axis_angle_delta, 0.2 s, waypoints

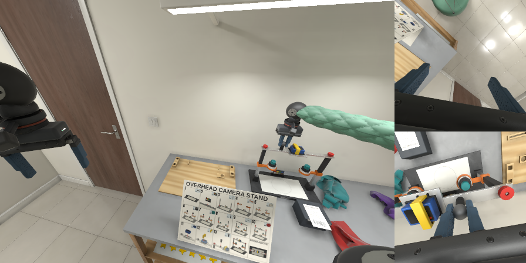R 600 -690 347, 0 -1 -100, 50 87 -1, 22. L 500 251 538, 0 0 -100, 0 100 0, 110. Base. Camera 147 -29 797, 83 -25 -50, -29 -96 0

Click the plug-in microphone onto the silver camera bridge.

right position: 0.0 -0.1 -0.2; gripper: 0.0
left position: 0.0 0.0 0.0; rotation: -0.93 -0.36 -0.02 0.1
base: 0.0 0.0 0.0
